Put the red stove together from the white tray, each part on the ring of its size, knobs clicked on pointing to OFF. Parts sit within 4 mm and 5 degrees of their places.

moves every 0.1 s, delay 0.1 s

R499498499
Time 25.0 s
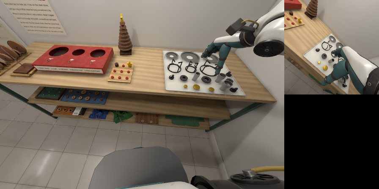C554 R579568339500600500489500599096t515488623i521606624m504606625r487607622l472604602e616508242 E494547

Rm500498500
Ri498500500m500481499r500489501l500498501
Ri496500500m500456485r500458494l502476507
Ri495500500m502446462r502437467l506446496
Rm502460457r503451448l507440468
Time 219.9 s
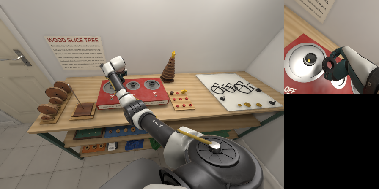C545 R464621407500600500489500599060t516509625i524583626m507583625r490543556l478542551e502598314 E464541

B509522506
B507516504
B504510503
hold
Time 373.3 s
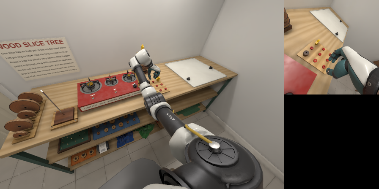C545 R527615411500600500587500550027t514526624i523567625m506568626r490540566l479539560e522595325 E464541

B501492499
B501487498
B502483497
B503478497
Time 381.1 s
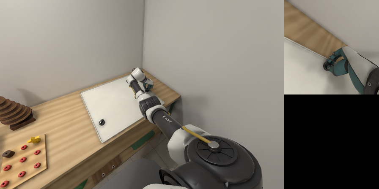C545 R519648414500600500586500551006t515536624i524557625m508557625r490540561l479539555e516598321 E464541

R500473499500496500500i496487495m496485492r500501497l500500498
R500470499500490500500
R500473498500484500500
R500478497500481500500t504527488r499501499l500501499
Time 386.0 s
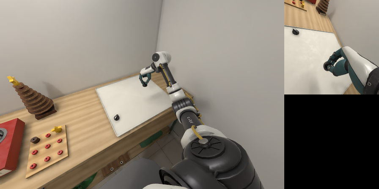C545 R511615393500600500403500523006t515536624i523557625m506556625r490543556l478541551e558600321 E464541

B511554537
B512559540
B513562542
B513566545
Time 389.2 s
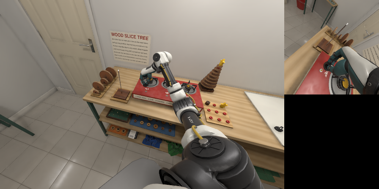C545 R513615393500600500403500523006t515536624i523557625m506556625r490543556l478541551e559600322 E464541

R505529499500498500500
R504525499
R503515499
hold
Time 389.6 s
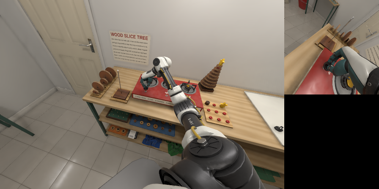C545 R514624393500600500402500521006t515536624i523557625m506556625r490543556l478541551e561602319 E464541

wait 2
R499498498
hold
R499500498500499500500
R499504498
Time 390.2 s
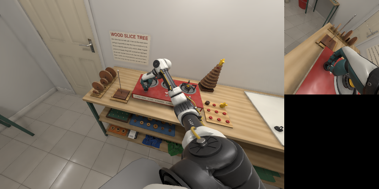C545 R514626393500600500402500521006t515536624i523557625m506556625r490543556l478541551e561603319 E464541

R499508499500499500500
R499509499
R500506499
hold
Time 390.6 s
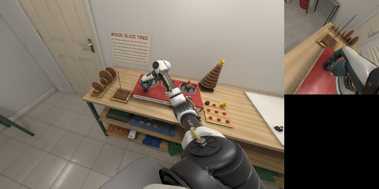C545 R514629393500600500402500520006t515536624i523557625m506556625r490543556l478541551e560604319 E464541

hold
hold
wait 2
R499499499
R498499499
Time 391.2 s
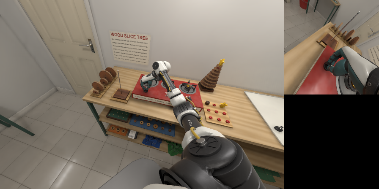C545 R514630393500600500402500520006t515535624i523557625m506556625r490543556l478541551e560604318 E464541

hold
R499499498
hold
hold
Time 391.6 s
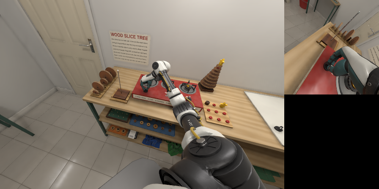C545 R514630394500600500402500520006t515535624i523557625m506556625r490543556l478541551e560604319 E464541

R499499499500502500500
R499499499500504500500
hold
hold
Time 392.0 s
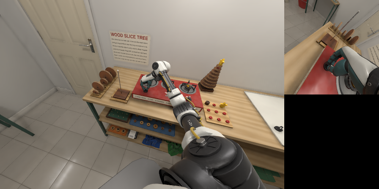C545 R514630394500600500402500522006t515535624i523557625m506556625r490543556l478541551e560604318 E464541

hold
R499500498
R499502498
R499505498
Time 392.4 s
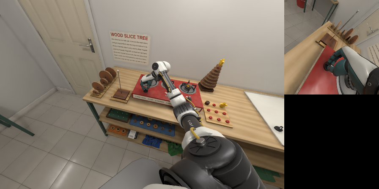C545 R514630394500600500403500523006t515535624i523557625m506556625r490543556l478541551e560604318 E464541

R500507499
R500509499
R499511499
R499513499
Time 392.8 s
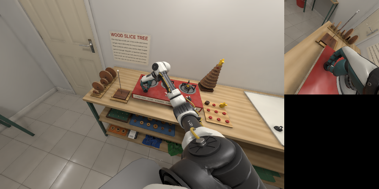C545 R514630394499600501403499523006t515535624i523556625m506555625r490543556l478541551e560605319 E464541

R500515499t504529488i498488495
R500518499
R500520499
R499522499
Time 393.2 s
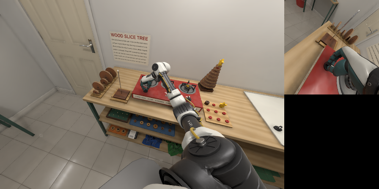C544 R514631395499600501403499523006t515535624i523556625m506555624r490543556l478541551e560605319 E464541

R499524499
R499526499
R499501502500500500500
R499501503
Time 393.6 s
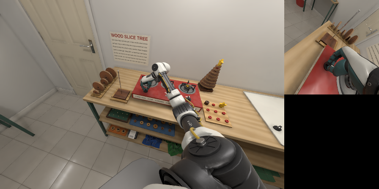C544 R514631396500600502403499523006t515535624i523556625m506555624r490543556l478541551e560605320 E464541

hold
hold
hold
hold
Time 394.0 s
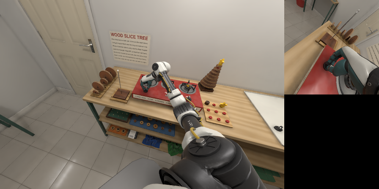C545 R514630395500600502403499523006t516535624i523556625m506555625r490543556l478541551e560605319 E464541

R498499501
R498495501
hold
hold
R499498499500500500500
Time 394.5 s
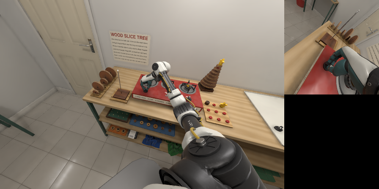C545 R514630394500600501403500523006t516534624i523556625m506555625r490543556l478541551e560605318 E464541

hold
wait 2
R500498499
hold
hold
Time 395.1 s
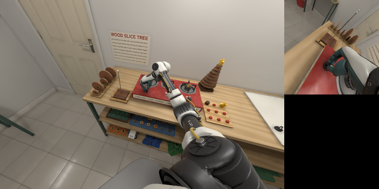C545 R514630394500600501403500523006t516535624i523556625m506556625r490543556l478541551e561605318 E464541

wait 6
Rt502516494i499493497m499492496
Rt500502500i500499500m500499500
Rt500498500i500502500m500502500
Rt500496500i500504500m500504500
Rt500492500i500509500m500510500r500499502l500499501
R500498498t499492499m500510500r500498504l500499503
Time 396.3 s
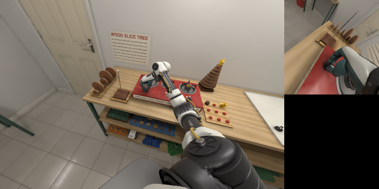C545 R514630394500600501403500523012t516532625i523559625m506558625r490543556l478541551e561605318 E464541

Rt499496500i500506500m500506500r500498507
Rm500502500l501499505
R499494499t500501500
R499484500501500500500r500500502l500500503
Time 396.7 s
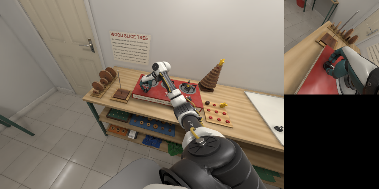C545 R514630394500600501403500523027t515525625i523567625m506567625r490541562l478540556e561605318 E464541

R499472502r500500502l500500502
R501461503500501500500r500500502l500500502
R504461508r500500502
R510472517499501500500
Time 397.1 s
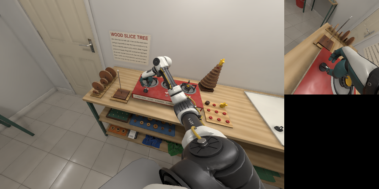C545 R514620395500600501403499524026t515526624i523567625m506567625r490541565l478540559e560602320 E464541

R512485520499501499500l501499501
R508494513
hold
R500498498500500500500
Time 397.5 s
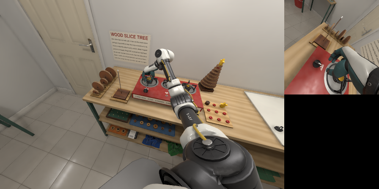C545 R518615401500600500403500525026t515526624i523567625m506567625r490541566l479539560e555595325 E464541

hold
R500498498
B500498497
B499493491
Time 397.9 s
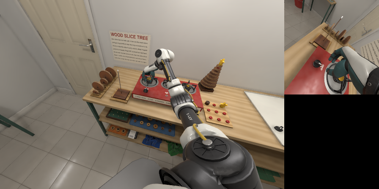C545 R518615401500600500403500525026t515526624i523567625m506567625r490541566l479539560e555595325 E464541

B497487483
B496481475
B495476468
B494471461
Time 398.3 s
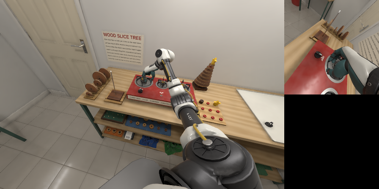C545 R519615401501600500403501525026t515526624i523567625m506567625r490541566l479539560e557595325 E464541

B493467455
B492463449
B491459445
B490456440
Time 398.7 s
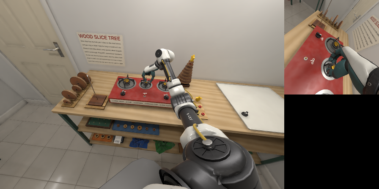C545 R518615401500600500403500525026t515526624i523567625m506567625r490541566l479539560e552595325 E464541

B489453436
B488452434
B487450432
B487450431
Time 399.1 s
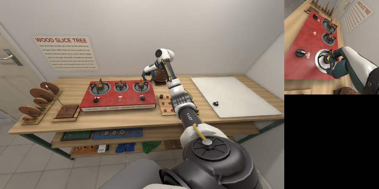C545 R518615401500600500403500525026t515526624i523567625m506567625r490541566l479539560e551595325 E464541

B488450432
B489451432
B489452433
B489454437
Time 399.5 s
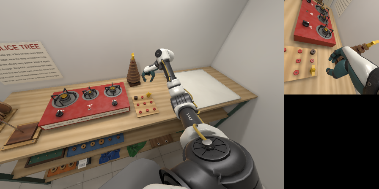C545 R518615401500600500403500525026t515526624i523567625m506567625r490541566l479539560e556595325 E464541

B489455440
B490459444
B492463449
B493467455
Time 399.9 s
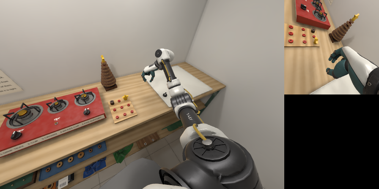C545 R517615401500600500403500525026t515526624i523567625m506567625r490541566l479539560e551595325 E464541

B494471461
B495476468
B496481474
B497487482
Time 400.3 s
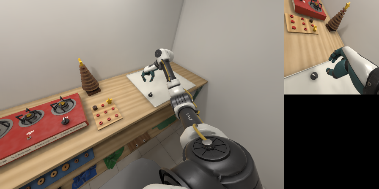C545 R517615401500600500403500525026t515526624i523567625m506567625r490541566l479539560e553595325 E464541

B499493490
hold
hold
hold
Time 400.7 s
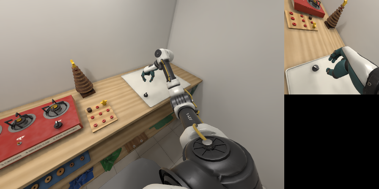C545 R517615401500600500403500525026t515526624i523567625m506567625r490541566l479539560e554595325 E464541

hold
hold
R500518496
R498538493
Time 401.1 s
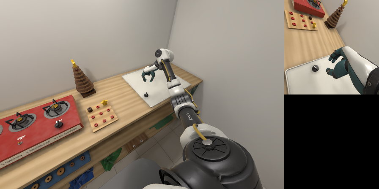C545 R518615401500600500403500525026t515526624i523567625m506567625r490541566l479539560e555595325 E464541

R498555491500499500500
R499558491
R499554493
R499546495
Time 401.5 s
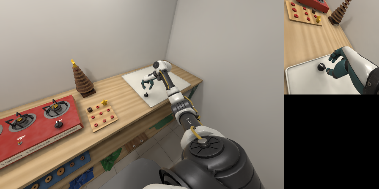C545 R517635399500600500403500524026t515526624i523567625m506567625r490541566l479539560e558602320 E464541

R500532497
R500521497
R500509498
hold
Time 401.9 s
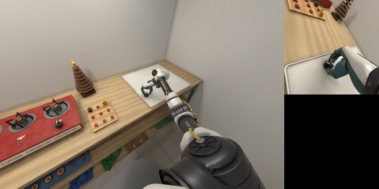C545 R517647398500600500403500524026t515526624i523567625m506567625r490541566l479539560e557607317 E464541

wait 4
R500497499
hold
hold
hold
Rt500505500i500496500m500495500
hold
Ri500496500m500495500
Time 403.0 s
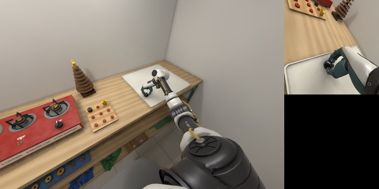C545 R517648398500600500403500524022t515528624i523565625m506565625r490541566l479539560e556607317 E464541

Rt500504500i500496500m500495500
Rt500504500i500496500m500495500
Rt500504500i500496500m500495500
Rt500504500i500496500m500495500
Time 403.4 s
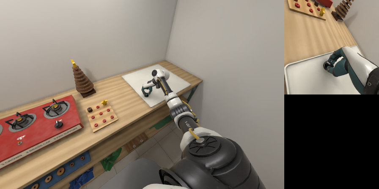C545 R517648398500600500403500524011t515533624i523560625m506558625r490541566l479539560e556607317 E464541

Rt500499500i500495500m500499500
Rt500506498i500498499m500497498l500500499
Rt501518494i499494497m499493496r500500497l500500498
Rt503528489i498490496m499488494l501500497
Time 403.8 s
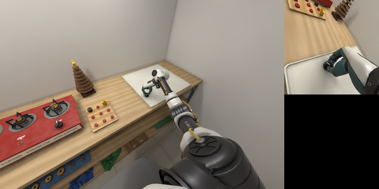C545 R517648398500600500403500524010t515533625i524558626m506557625r490541566l479539560e556607317 E464541

Rt503528488i498488495m499488493r500500497
Ri498487495m499486493r500500497l501500497
Rr500500497
R500492499r500500497l500500498
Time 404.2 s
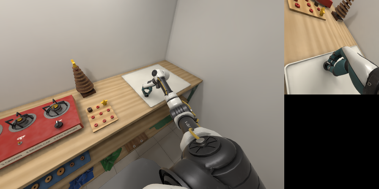C545 R517648398500600500403500524006t515536624i524558625m505556625r490540562l480539556e556607317 E464541

R500482499r500500497l500500498
R500471499500503500500
R499463498500509500500r500501498l500501498
R497463498500515500500
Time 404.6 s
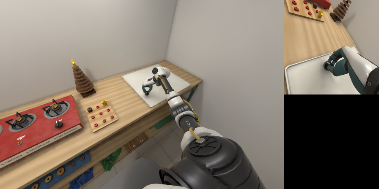C545 R517641398500600500404500526006t515536624i524558625m504556625r491540559l479539553e558606318 E464541

R496466497500519500500
R493471497500520500500r499501498l500501499
R491475497500521500500
R489478497500521500500
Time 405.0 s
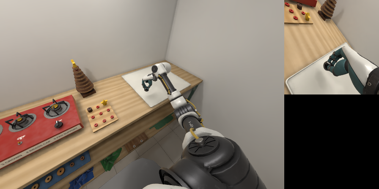C545 R516630398500600500413500549006t515536624i524558625m504556625r490542557l479540552e562606317 E464541

R488481496500521500500r500502499l500501499
R487482496501521500500
R486484496501521500500
R485485495500521500500
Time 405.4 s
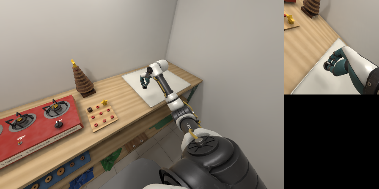C545 R511623397500600500429500571006t515536624i524558625m504556625r490543556l478541551e559609315 E464541

R484487495500520500500
R484489495500520500500
R484491496500520500500i497486494
R484491496500521500500
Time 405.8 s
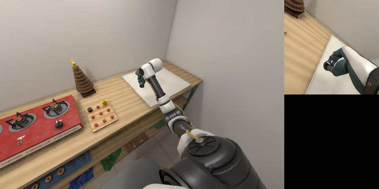C545 R506619396499600500451500587006t515536624i524558625m504556625r490543556l478541551e549613314 E464541

R484492496500521499500
R484493495500521499500
R484494495500520499500
R484494495500520500500
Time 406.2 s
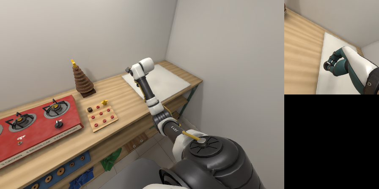C545 R500617394500600500476500597006t515536624i523558625m504556625r490543556l478542551e534615312 E464541

R483495495500521500500
R483495496500521500500
R483496495500521499500
R483496495500521499500
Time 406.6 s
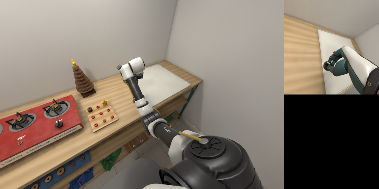C545 R494616393499600500500500600006t515536624i523558625m504556625r490543556l478542551e520615310 E464541

R482497495500521499500
R482497495500520500500
R482497495500520500500
R482497495501521500500
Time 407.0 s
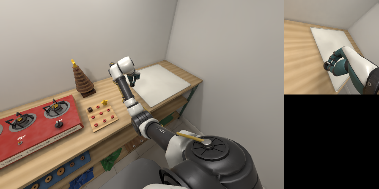C545 R487615392500600500530501595006t515536624i523558625m504556625r490543556l478542551e508611308 E464541

R482497495501521499500t502526488
R481498495500520499500
R481498495500520500500
R480498495500521500500
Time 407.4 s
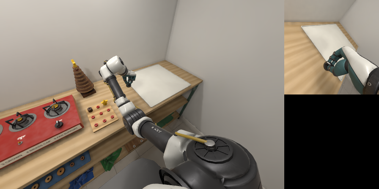C545 R481615390500600500555500584006t515536624i523558625m504556625r490543556l478541551e499606306 E464541

R478499494500521500500
R477499494500521500500
R476498494500520500500
R474497493500520500500
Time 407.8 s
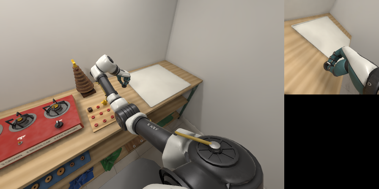C545 R472615389500600500576500565006t515536624i523558625m504556625r490543556l478542551e491598307 E464541

R471497493500520500500
R475498493500516500500
R486498495501509500500
hold
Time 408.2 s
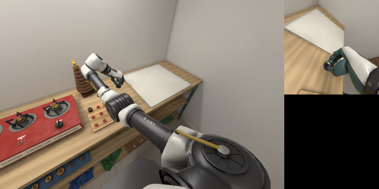C545 R463615387501600500589500546006t515536624i523558625m504556625r490543556l478541551e484583309 E464541

hold
R501498499500500501500
hold
hold
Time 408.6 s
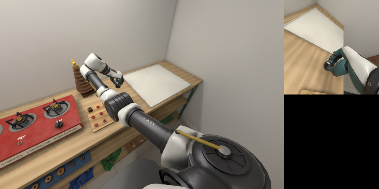C545 R462615387500600500589500545006t515536624i523558625m504556625r490543556l478541551e483582309 E464541

R499498498
B500504501
B499511502
R499498497 B497519504
